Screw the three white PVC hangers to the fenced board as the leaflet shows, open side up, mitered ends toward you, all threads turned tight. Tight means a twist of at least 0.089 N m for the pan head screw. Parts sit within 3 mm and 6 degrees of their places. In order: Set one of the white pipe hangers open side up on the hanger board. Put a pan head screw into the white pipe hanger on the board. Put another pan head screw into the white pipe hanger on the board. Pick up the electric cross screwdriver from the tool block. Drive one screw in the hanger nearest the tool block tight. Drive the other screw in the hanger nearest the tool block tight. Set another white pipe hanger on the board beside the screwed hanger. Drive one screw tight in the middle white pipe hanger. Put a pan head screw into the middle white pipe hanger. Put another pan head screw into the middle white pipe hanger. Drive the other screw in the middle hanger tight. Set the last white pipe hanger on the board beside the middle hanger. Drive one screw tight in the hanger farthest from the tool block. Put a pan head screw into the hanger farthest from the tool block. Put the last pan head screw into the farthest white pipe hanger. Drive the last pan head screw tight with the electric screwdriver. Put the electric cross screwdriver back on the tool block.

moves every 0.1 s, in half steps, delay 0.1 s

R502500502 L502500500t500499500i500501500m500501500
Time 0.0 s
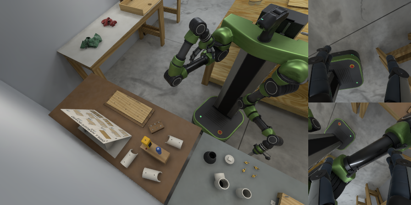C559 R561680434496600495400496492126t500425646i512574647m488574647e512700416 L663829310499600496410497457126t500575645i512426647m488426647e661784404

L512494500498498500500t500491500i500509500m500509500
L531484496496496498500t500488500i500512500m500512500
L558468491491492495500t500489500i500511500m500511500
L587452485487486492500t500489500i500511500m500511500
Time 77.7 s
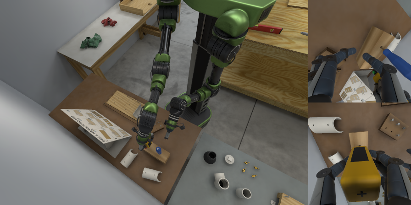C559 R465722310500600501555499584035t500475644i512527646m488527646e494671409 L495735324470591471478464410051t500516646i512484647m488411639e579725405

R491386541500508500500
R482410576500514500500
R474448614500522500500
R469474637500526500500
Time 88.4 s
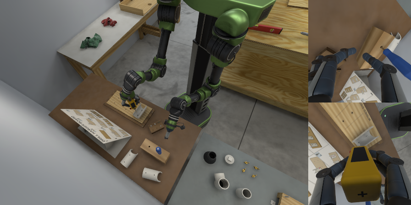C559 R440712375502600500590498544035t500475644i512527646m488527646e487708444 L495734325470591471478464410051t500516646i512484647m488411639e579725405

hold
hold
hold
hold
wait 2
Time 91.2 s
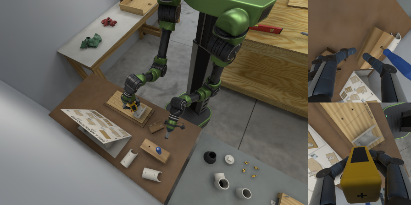C559 R440719373502600501589498545035t500475644i512527646m488527646e488709446 L495734325470591471478464410051t500516646i512484647m488411639e579725405

hold
R501516504
hold
hold
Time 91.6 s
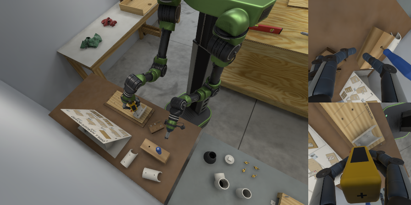C559 R440719374502600501589498545035t500475644i512527646m488527646e488709446 L495734325470591471478464410051t500516646i512484647m488411639e579725405

hold
R502514502
R502514502
R502514502t500531487m500471490
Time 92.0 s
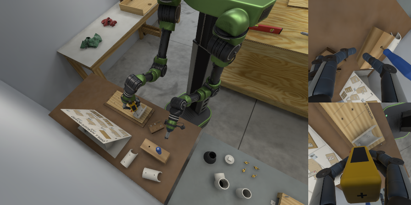C559 R440720374502600501589498545035t500475644i512527646m488527646e488709446 L495734325470591471478464410051t500516646i512484647m488411639e579725405

R501514504
R501516504
hold
hold
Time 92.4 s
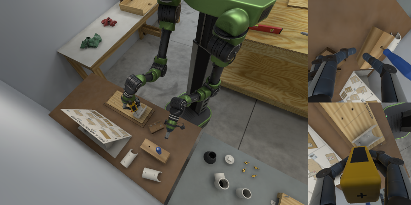C559 R440720373502600501589498545035t500475644i512527646m488527646e488709446 L495734325470591471478464410051t500516646i512484647m488411639e579725405

hold
R501514504
R501516504
hold
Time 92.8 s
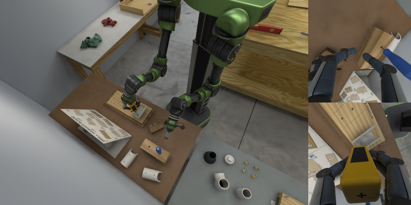C559 R440721373502600501589498545035t500475644i512527646m488527646e488709446 L495734325470591471478464410051t500516646i512484647m488411639e579725405

hold
hold
R501514504
R501516504
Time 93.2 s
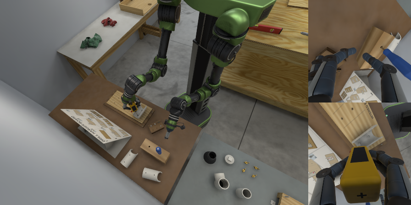C559 R440721374502600501589498545035t500475644i512527646m488527646e488710446 L495734325470591471478464410051t500516646i512484647m488411639e579725405

hold
hold
R502514502
hold
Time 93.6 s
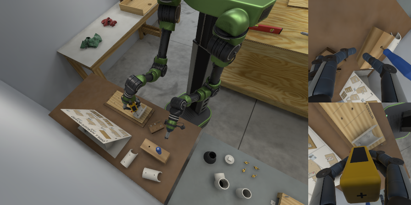C559 R440721374502600501589498545035t500475644i512527646m488527646e488710447 L495734325470591471478464410051t500516646i512484647m488411639e579725405

R501516504
hold
R501518504
hold
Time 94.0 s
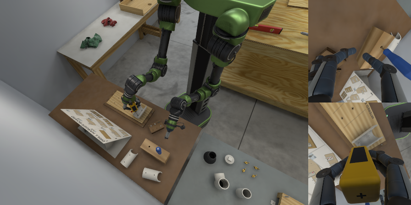C559 R440721373502600501589498546035t500475644i512527646m488527646e488710447 L495734325470591471478464410051t500516646i512484647m488411639e579725405

R501516504
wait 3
R501518504
hold
R501516504
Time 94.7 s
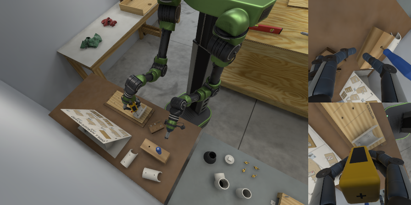C559 R440721373502600501588498547035t500475644i512526645m488527646e488710447 L495734325470591471478464410051t500516646i512484647m488411639e579725405

hold
Rt500533485i500473491
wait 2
R501510504502492498500 L510500483502500502500t500523500i500478500m500549508
R501504504502482498500 L523502463504500502500t500531500i500470500m500543508
R501498504500482500500 L541504431507502505500
R501492504500488500500 L554506404511502507500t500514499
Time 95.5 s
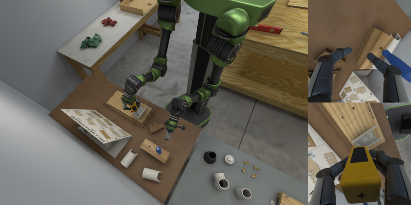C559 R440721373502600501587498549035t500475644i512527646m488527646e488710447 L495734324469591471478464409055t500527646i512474648m488435647e578725405

R501482504 L563508385515502510500
R501470504 L564508375517502512500
R502450502 L557510368517502512500
R499436506500502500500 L547512365519504512500
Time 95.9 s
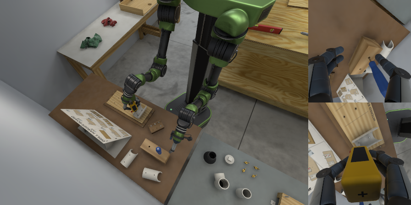C559 R440721374502600501584497555035t500475644i512527646m488527646e488710447 L502736309466591478478469407075t500547645i512455647m488454647e573725400

R490418519500506500500 L528514360520504515500
R475410537500512500500i500471490 L505514362524504515500
R451426568500522502500 L472516371526504517500
R433454596500532502500 L440516386528504518500
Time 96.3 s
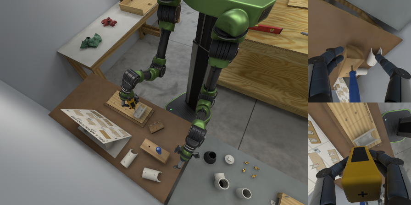C559 R439709375502600501585498553035t500475644i512527646m488527646e485707443 L508739286458590490478479405076t500547645i512454647m488454647e566723383

R418478619500538502500 L409514410526504517500
R415490626500542502500 L387512433524504517500
R423494617502538502500 L384510457520502515500
R433496602502534502500 L392510476517502512500
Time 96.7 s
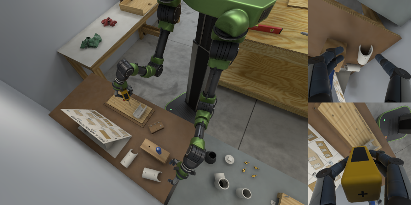C559 R428704391501600500593499537035t500475644i512527646m488527646e480707448 L497741270450586505476492403076t500547645i512454647m488454647e559716363

R448496580502526502500 L413506489511500509500
R460498561500520500500 L432506495507500507500
R475496541500512500500 L452502498505500505500
L466500500
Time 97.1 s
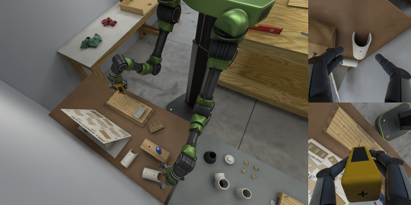C559 R418704404501600501598499522035t500475644i512527646m488527646e476709453 L482743267445583512476499403076t500547645i512454647m488454647e552710355

hold
L490498503
R502498502
hold
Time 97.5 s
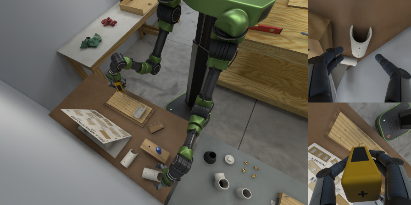C559 R417704407501600501598499519035t500475644i512527646m488527646e475709454 L477743267445582514476500403076t500547645i512454647m488454647e550709353

hold
hold
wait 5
L493516505
L485536508
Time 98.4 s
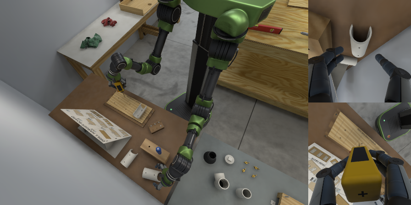C559 R417704407501600501598499519035t500475644i512527646m488527646e476709454 L477743267445582514476500403076t500547645i512454647m488454647e550709353

L476556511
L470566510
L472560511
L477550509
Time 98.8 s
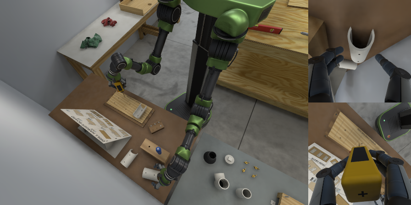C559 R417704407501600501598499519035t500475644i512527646m488527646e476709454 L474750267445582514476500403076t500547645i512454647m488454647e549709354

L485536508
L489526507
L493516505
hold
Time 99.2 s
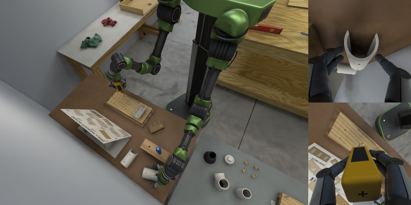C559 R417704407501600501598499519035t500475644i512527646m488527646e476709454 L471758268445582514476500403076t500547645i512454647m488454647e548709354

Rt500532486i500471489
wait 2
Lt500491500i500508500m500508500
Lt500488500i500512500m500512500
Lt500488500i500512500m500512500
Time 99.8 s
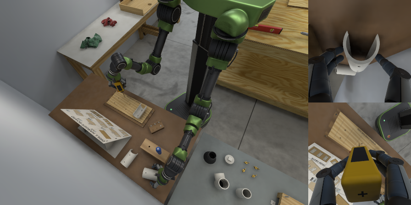C559 R417704407501600501598499519035t500475644i512527646m488527646e476709454 L470759268445582514476500403073t500545645i512455647m488455647e548708354

Lt500499500i500501500m500501500
Lt500495499i500503499m500502499
Lt500490498i500507499m500506499
Lt500487498i500509499m500509499
Lt500489498i500509499
L502490502t500488498i500512498m500511498
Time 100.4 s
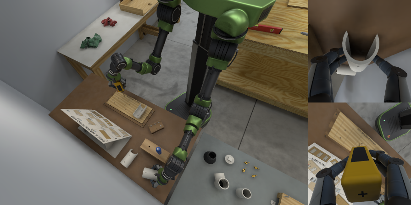C559 R417704407501600501598499519035t500475644i512527646m488527646e476709454 L470759268445582514476500403055t500535645i512463647m488464647e548708354

L502480502
L502466502
L501450504500500502500m500510499
L497426508502502502500
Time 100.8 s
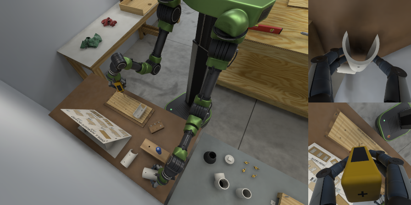C559 R417704407501600501598499519035t500475644i512527646m488527646e476709454 L470756268445582514476500403054t500535645i512464646m488464646e548708354

L490398515502506502500
L485376524502510502500
L480366534502512502500
L479364542502514502500
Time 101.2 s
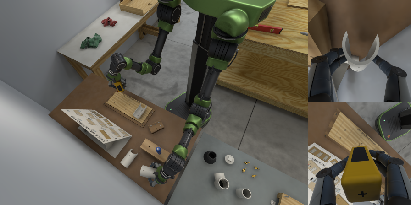C559 R417704407501600501598499519035t500475644i512527646m488527646e476709454 L469744270444582515474500403054t500535645i512464646m488464647e547708354

L480362550502518502500
L483364558502520502500
L486366567500522500500
L490376577500524500500
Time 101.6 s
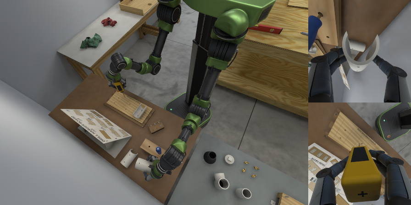C559 R417704407501600501598499519035t500475644i512527646m488527646e476709454 L466724276445581520466500406054t500535645i512464646m488464647e545707353

L495384586500524498500
L501400589500524498500
L506422581498522498500
L508448564498518498500
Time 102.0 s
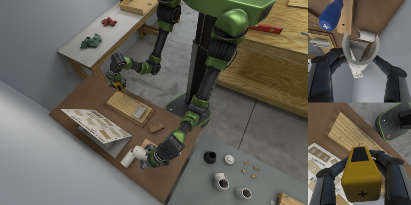C559 R417704407501600501598499519035t500475644i512527646m488527646e476709454 L465704290448581527454500411054t500535645i512464646m488464647e542705352

L507470539
hold
hold
Ri500470488
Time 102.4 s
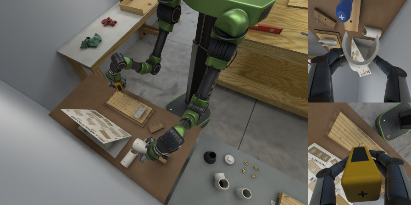C559 R417704407501600501598499519035t500475644i512527646m488527646e476709454 L466699296451582529449500414054t500535645i512464646m488464647e542705353

hold
L501498504
B500497499
B502487497
B504473494
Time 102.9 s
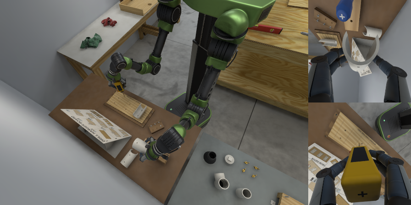C559 R417704407501600501598499519035t500475644i512527646m488527646e475709454 L466699296451582530449500414054t500535645i512464646m488464647e541705353

B506460491
B507449489
B508440487
B509435486
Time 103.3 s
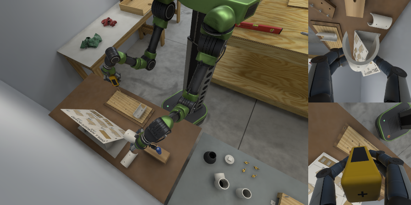C559 R403704424501600501599499516035t500475644i512527646m488527646e465709468 L449699313452582531446500416054t500535645i512464646m488464647e529705365

B509435485
B508439486
B507446488
B507455490
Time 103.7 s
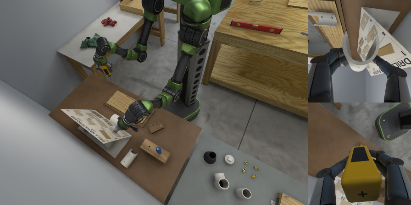C559 R386704448501600501599499513035t500475644i512527646m488527646e449709491 L428699335453582533443500418054t500535645i512464646m488464647e508705386

L506498497 B505467492
B503480495
hold
hold
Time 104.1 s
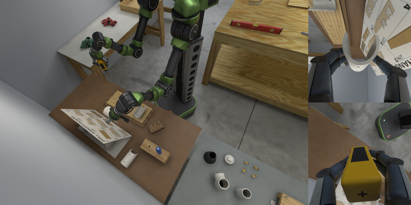C559 R376704464501600500599499510035t500475644i512527646m488527646e439709505 L415699350454582533441500419054t500535645i512464646m488464647e496705398

hold
hold
hold
hold
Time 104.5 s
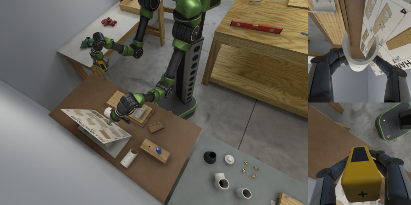C559 R377704462501600501599499510035t500475644i512527646m488527646e439709505 L417700348453582534441500419054t500535645i512464646m488464647e496705398

hold
hold
hold
L503500504508492503500
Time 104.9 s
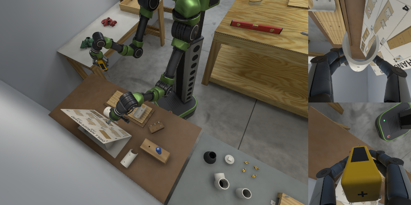C559 R376704463501600501599499510035t500475644i512527646m488527646e439709505 L416699349454582534441500419054t500535645i512464646m488464647e496705398

L503504510515482506500
L504510519527466511500
L505514525534454516500
L508518529542446519500
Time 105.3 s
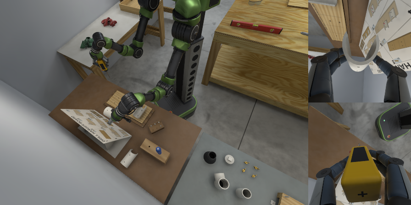C559 R377704463501600501599499510035t500475644i512527646m488527646e439709505 L416700349449579535447504415054t500535645i512464646m488464647e497707399

L508518531546442522500
L508520531547442524500
L508520531547442524500
L508522533547442526500
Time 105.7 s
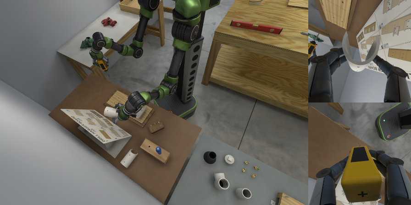C559 R377704463501600501599499510035t500475644i512527646m488527646e439709505 L417703354429562533476523406054t500535645i512464646m488464647e504713407

L506522535549442526500
L505522537549444526500
L505522537551446527500
L505522537551446529500
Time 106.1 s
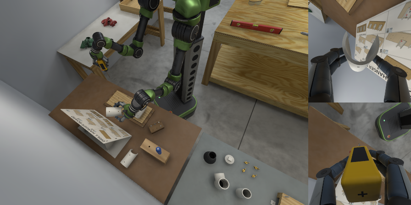C559 R377704463501600501599499510035t500475644i512527646m488527646e439709505 L417707359413544523500546411054t500535645i512464646m488464647e511719417

L505524537553446529500
L505524537553448529500
L507524539553448529500
L507526541553450531500
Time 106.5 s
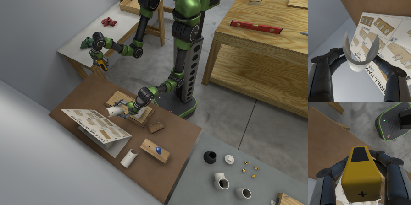C559 R377704463501600501599499510035t500475644i512527646m488527646e439709505 L417710364404527507514569429054t500535645i512464646m488464647e519723428

L505526541553448531500
L505526543552450533500
L505524543552450533500
L505524543552450533500
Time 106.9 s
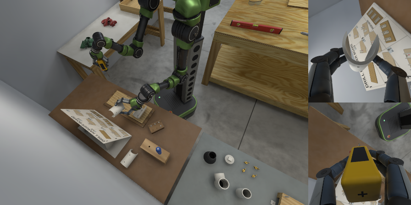C559 R377704463501600501599499510035t500475644i512527646m488527646e439709505 L418714369402512485517588456054t500535645i512464646m488464647e527725438

L505526543552450533500
L503526543552450535500
L503526543552450535500
L503524543552450535500
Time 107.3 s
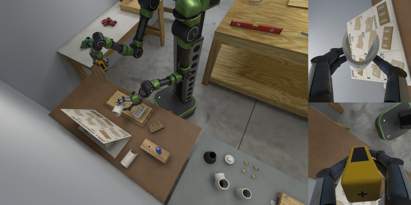C559 R377704463501600501599499510035t500475644i512527646m488527646e439709505 L418717374407504465511598483054t500535645i512464646m488464647e535725445

L503524543552450535500
L503524543552450535500
L503524543552450535500
L503522543552450535500
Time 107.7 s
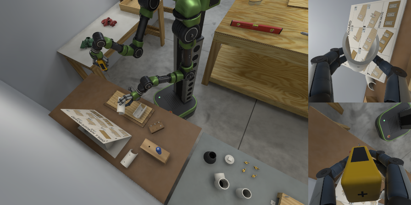C559 R377704463501600501599499510035t500475644i512527646m488527646e439709505 L419722381421502439491599514054t500535645i512464646m488464647e541724447

L501522542552452535500
L501524542552452537500
L501522540554454537500
L501522540554454539500
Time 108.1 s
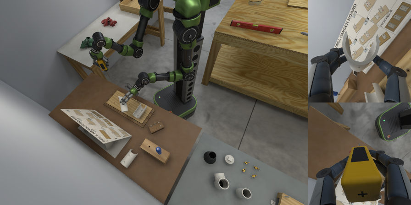C559 R377704463501600501599499510035t500475644i512527646m488527646e439709505 L419726386438508422468588535054t500535645i512464646m488464647e541724446

L501522540554456539500
L503522539554456539500
L503522539553456541500
L501520536555458541500
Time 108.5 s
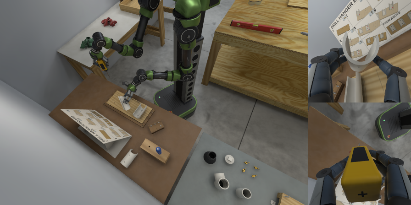C559 R377704463501600501599499510035t500475644i512527646m488527646e439709505 L420729392455521413442567546054t500535645i512464646m488464647e539725444

L501520536555458541500
L501518536555458543500
L502518534553458543500
Rt500531487i500469487m500472490 L502518534553460543500
